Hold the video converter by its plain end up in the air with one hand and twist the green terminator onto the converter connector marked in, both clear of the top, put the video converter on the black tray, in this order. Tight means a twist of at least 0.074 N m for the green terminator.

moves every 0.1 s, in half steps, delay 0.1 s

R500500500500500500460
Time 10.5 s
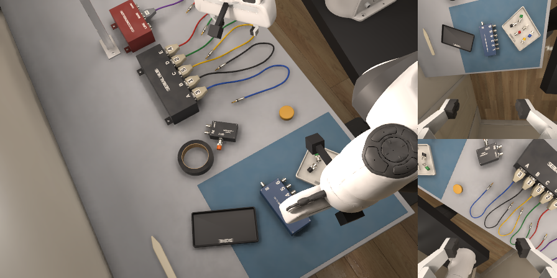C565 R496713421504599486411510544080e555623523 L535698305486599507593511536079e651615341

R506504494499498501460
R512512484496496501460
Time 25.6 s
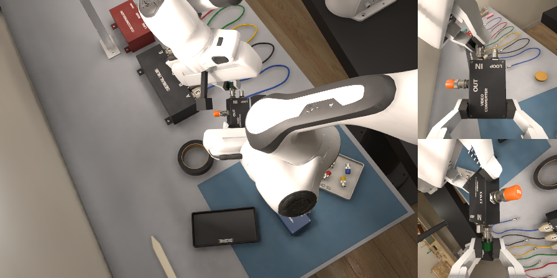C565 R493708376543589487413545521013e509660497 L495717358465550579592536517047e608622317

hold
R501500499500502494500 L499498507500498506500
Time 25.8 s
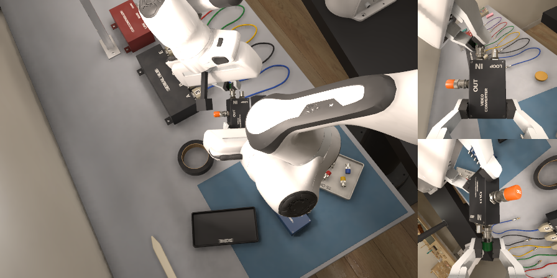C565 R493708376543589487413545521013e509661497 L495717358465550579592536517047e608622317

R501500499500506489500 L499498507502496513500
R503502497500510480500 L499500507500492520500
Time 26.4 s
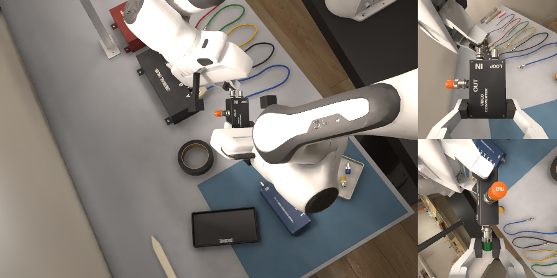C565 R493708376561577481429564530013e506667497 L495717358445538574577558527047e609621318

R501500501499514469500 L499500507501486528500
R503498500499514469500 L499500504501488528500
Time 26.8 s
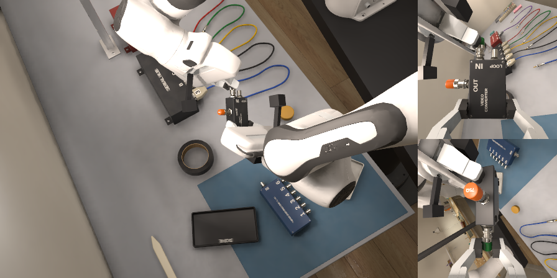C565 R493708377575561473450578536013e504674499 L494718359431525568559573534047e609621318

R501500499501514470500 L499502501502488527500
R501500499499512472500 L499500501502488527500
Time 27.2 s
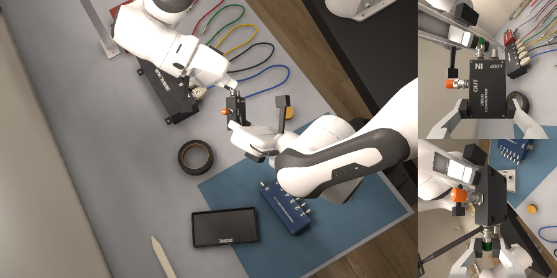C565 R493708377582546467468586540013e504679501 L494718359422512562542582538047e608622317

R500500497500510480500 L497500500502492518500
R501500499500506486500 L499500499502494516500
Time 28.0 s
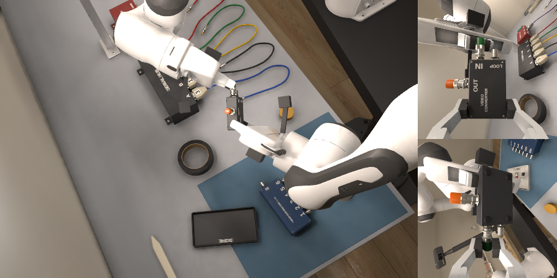C565 R493707377586532460487590542012e503684504 L494718359417498556526587541047e604624316

hold
hold
R500500500500500500518
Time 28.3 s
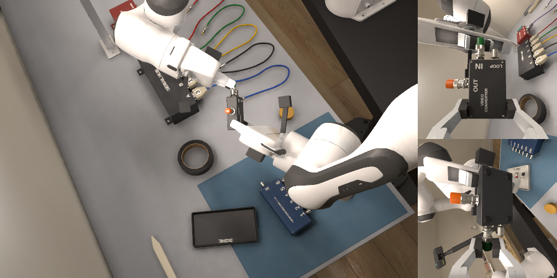C565 R493707377586532460487590542012e503684505 L494718359417498556526587541047e604624316

hold
hold
hold
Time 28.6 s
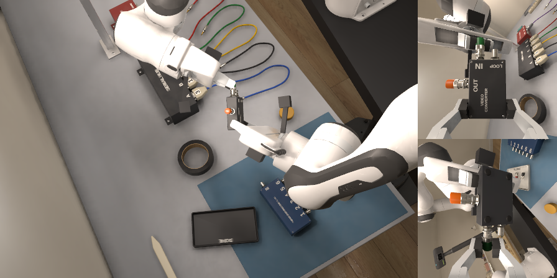C565 R493707377586532460487590542016e503684505 L494718359417498556526587541047e604624316

hold
hold
R497498506
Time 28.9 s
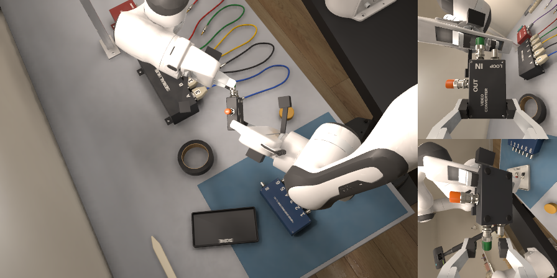C565 R493707377586532460487590542030e503684505 L493718359417498556526587542047e604624316

R495492514
R486484529
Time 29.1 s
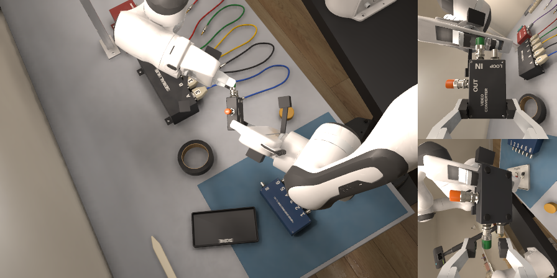C565 R493707378586532460487590542030e503684506 L493718359417498556526587541047e604624316

R478476546501504504500
R476474551503508514500 L500502497501500496500
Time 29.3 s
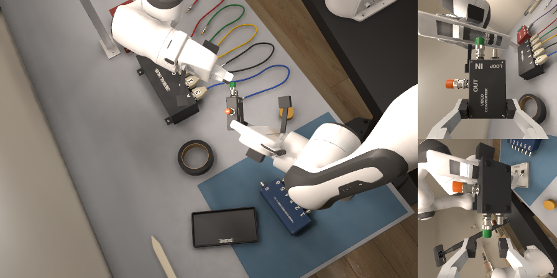C565 R490704383585533459486589542030e504683509 L493718359417498556526587542047e604624316

R481480543506512525500 L501506493505500489500
R491488527509516531500 L502516480512502473500
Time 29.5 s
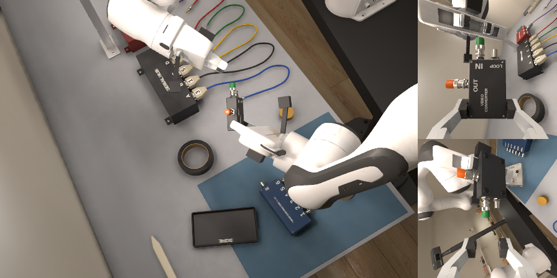C565 R488702388580541456480587545030e506678515 L494719358417500556529585543047e605624316

R495492520511518532500 L505524469520502453500
R498494517509518534500 L505528460523500439500
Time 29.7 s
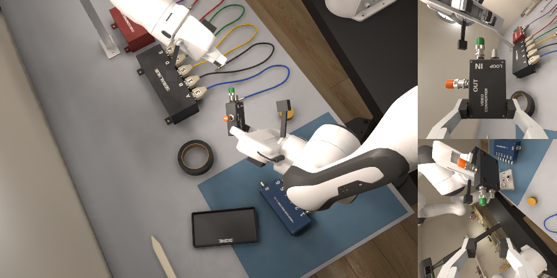C565 R487701390571552453473582550030e509672520 L494722355419510557544575549047e606624315

R497496514509518534500 L505530457523496436500
R496496516509518534500 L505530455520490436500
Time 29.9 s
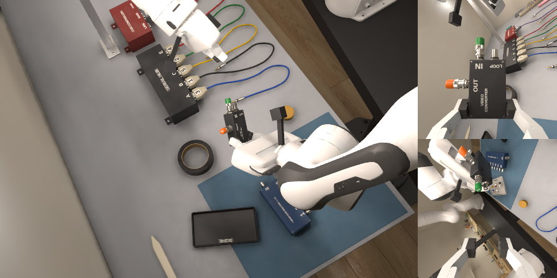C565 R487701392560562450466576555030e512667524 L495725351422525558560557556047e606623315

R497496514509518534500 L505530455517484436500
R497494514509518534500 L506530453514478439500
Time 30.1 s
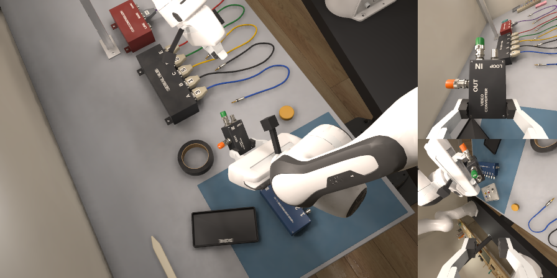C565 R487700393548571449460570560030e517661527 L496729346427539556568537563047e607623315

R497496514509518534500 L506532453510472440500
R497496514508518532500 L506534453506468445500
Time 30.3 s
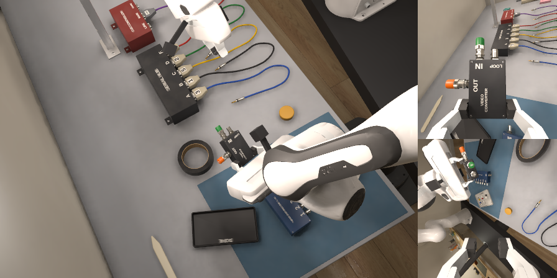C565 R486700394538577449457564564030e519658528 L496731342431549553569522569047e606623315

R497494514509516531500 L506536453502464449500
R496494513508516530500 L508544452500458453500
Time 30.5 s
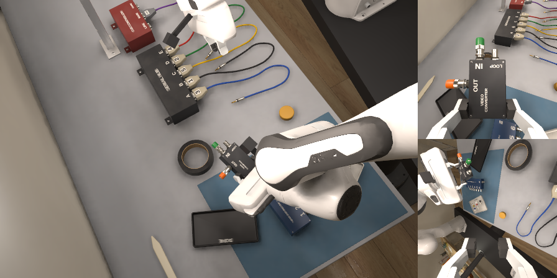C565 R486699396522583450454555570030e526649530 L497736335438565544560503580047e604625314

R497496511506514525500 L507552449496450458500
R497498511506510520500 L505560449492446465500
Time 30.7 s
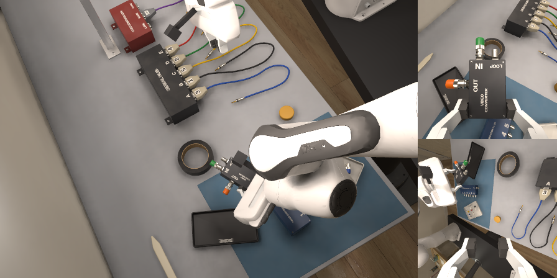C565 R486698398511586451452548574030e531644530 L498741329442575532543495590047e601627313

R497498506504506513500 L503570448490442473500
L508572452490446479500
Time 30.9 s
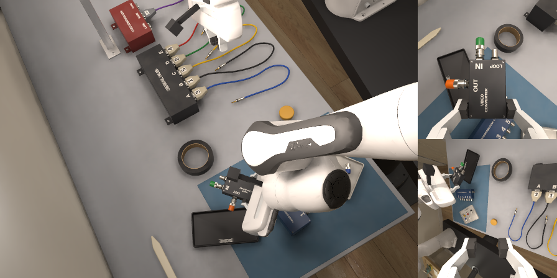C565 R486698398505588452452544576030e533641529 L498749323445582517522494597047e594632314

R497500503500502503500 L506558467490458487500
L507546476490468493500
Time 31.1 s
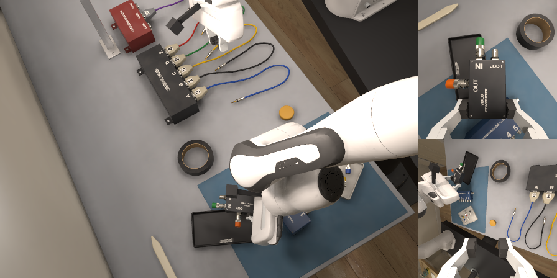C565 R485698398504588452452544576030e534640529 L499756319448585506505496600047e589635321

R503500500 L501530482493476499500
L501520487496484499500
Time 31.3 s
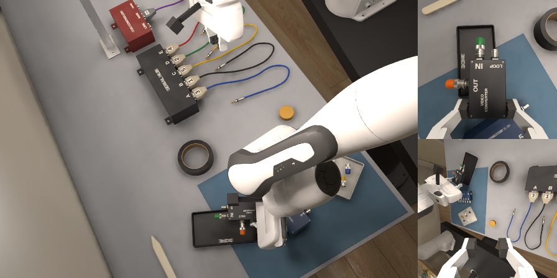C565 R485698398503588452452543576030e534640529 L500759317449586499495499600047e586638328

R501500499 L500510494497492500500
hold
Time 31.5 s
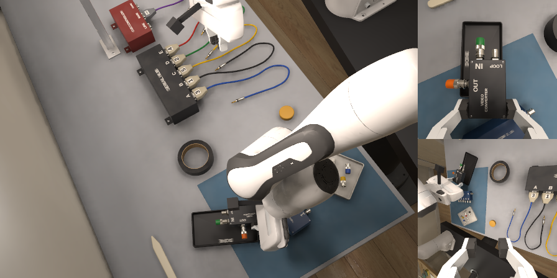C565 R486698398503588452452543576030e534640529 L500761316449586496492500600047e585639331

hold
hold
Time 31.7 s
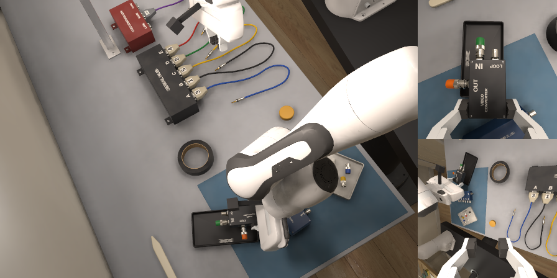C565 R486698398503588452452543576030e534640529 L499761316449586496491500600047e585639331

R500500500 L493504502
L484510502499502499500
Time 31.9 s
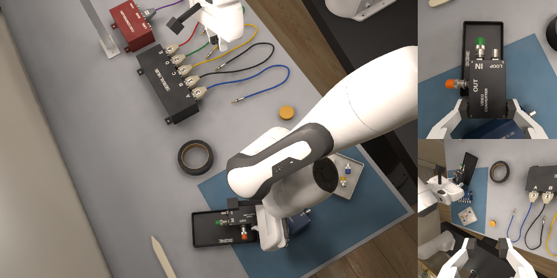C565 R486698398503588452452543576030e534640529 L499761316449586496492500600047e585639331

L476518502
L472522503500502500500
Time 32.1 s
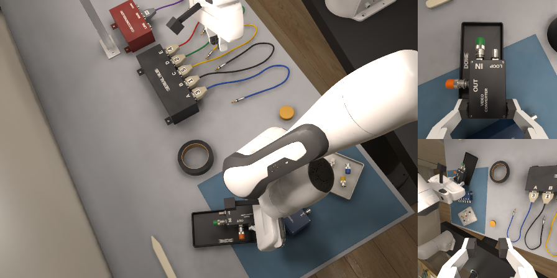C565 R486698398503588452452543576030e534640529 L496763316450586496492501600047e582642330

L475526503
L483528500
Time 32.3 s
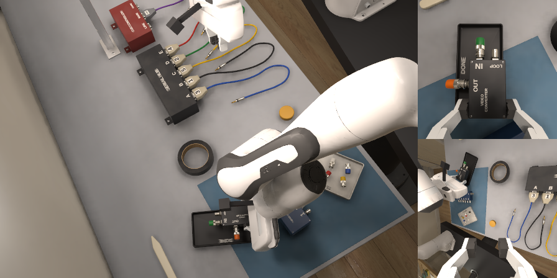C565 R486698398503588452452543576030e534640529 L494766317450586496493501600047e580645329

L492526500
L499520501
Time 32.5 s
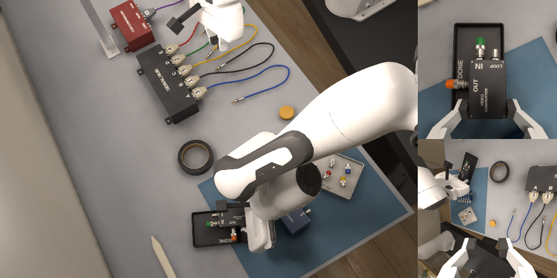C565 R486698398503588452452543576030e534640529 L493769317450586496493500600047e578647330

L500512500
L500508500
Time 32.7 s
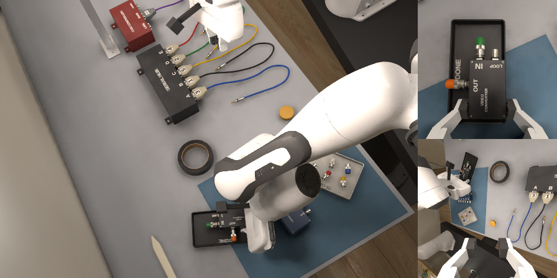C565 R486698398503588452452543576030e534640529 L493771317449586496493500600047e578648332

hold
hold
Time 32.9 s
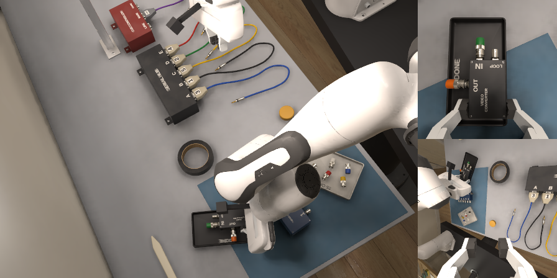C565 R486698398503588452452543576030e534640529 L493771317449586496493500600047e578649332

L500500500500502500516
hold
hold
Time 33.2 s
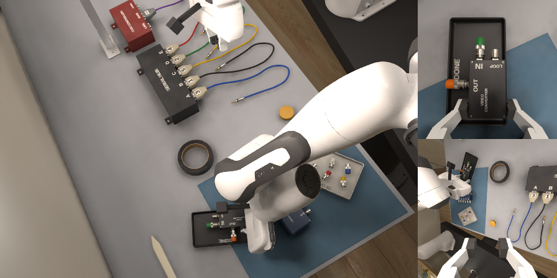C565 R486698398503588452452543576030e534640529 L492771317450586497494500600047e578648331

hold
L500500500
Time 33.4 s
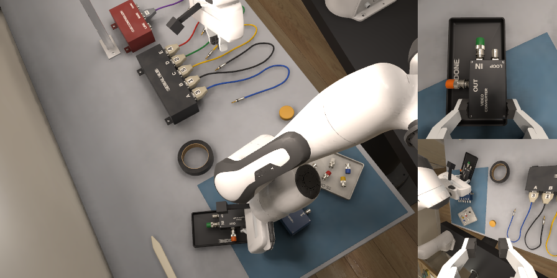C565 R486698398503588452452543576030e534640529 L493771317450586497494500600047e578648331

hold
hold
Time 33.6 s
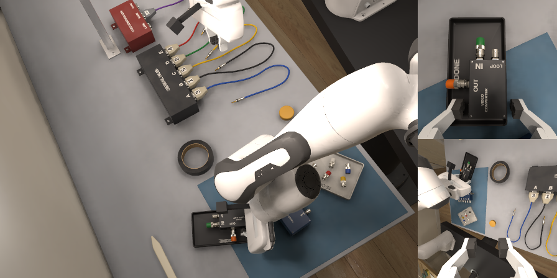C565 R486698398503588452452543576030e534640529 L492771317449586497494500600063e578648331

L500490500
L503478500
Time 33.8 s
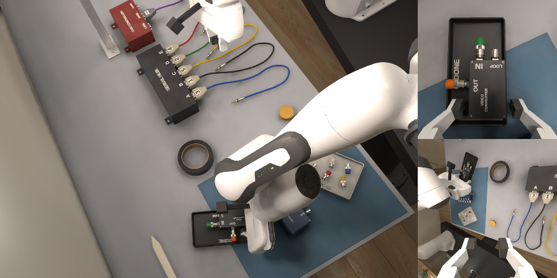C565 R486698398503588452452543576030e534640529 L493770317450586497494500600063e578648331

L508458500
L518444501
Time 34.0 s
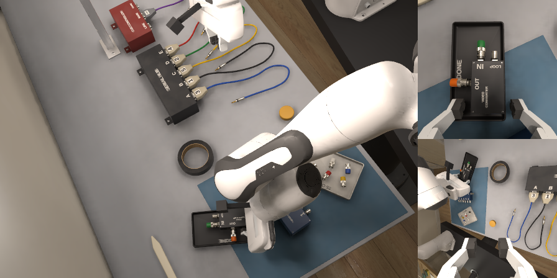C565 R486698398503588452452543576030e534640529 L493768317449586496494501600063e579647331

L531438502
L541446503
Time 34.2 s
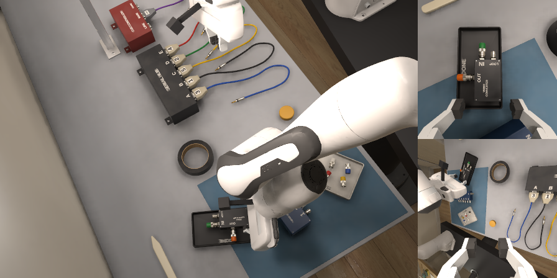C565 R486698398503588452452543576030e534640529 L496759317449586496494501600063e584640328

L543454505
L537462502
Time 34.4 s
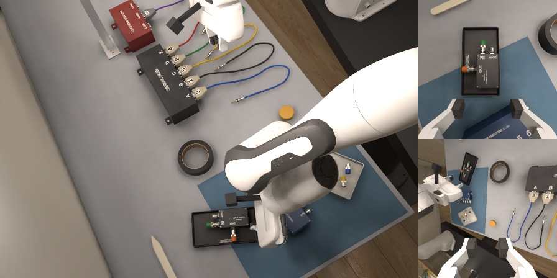C565 R486698398503588452452543576030e534640529 L500755317449586497494500600063e587637328

L527474501
L516486501
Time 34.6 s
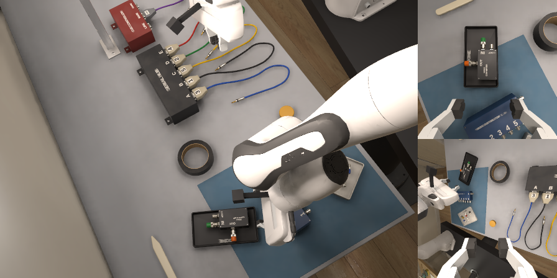C565 R486698398503588452452543576030e534640529 L504751318449586497494500600063e593632328

L507494501
hold
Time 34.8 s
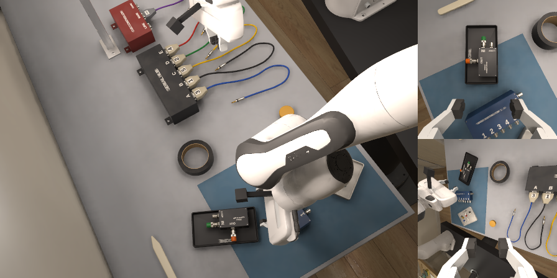C565 R486698398503588452452543576030e534640529 L505750318449586496494500600063e593631328

hold
hold
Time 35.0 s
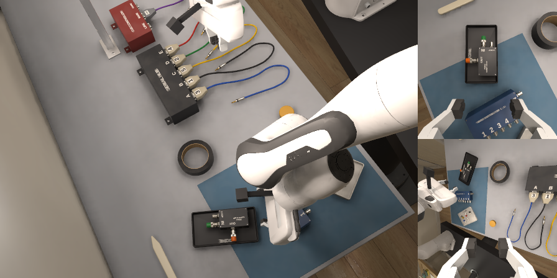C565 R486698398503588452452543576030e534640529 L505750318449586497494500600063e593631327

hold
hold
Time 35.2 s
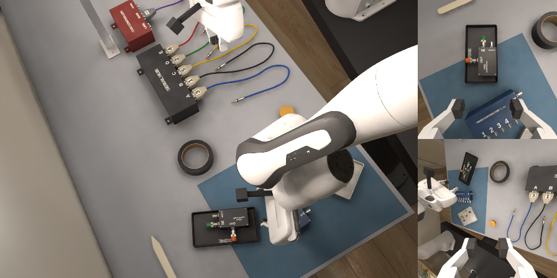C565 R486698398503588452452543576030e534640529 L505750318449586497494500600063e593631327

hold
hold
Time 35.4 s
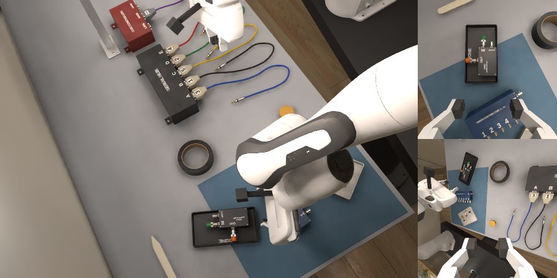C565 R486698398503588452452543576030e534640529 L505750318449586497494500600063e593631327

hold
hold
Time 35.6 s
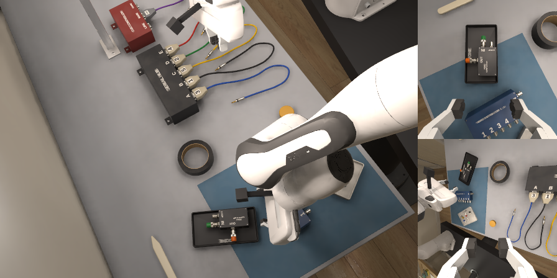C565 R486698398503588452452543576030e534640529 L505750318449586497494500600063e593631327

done
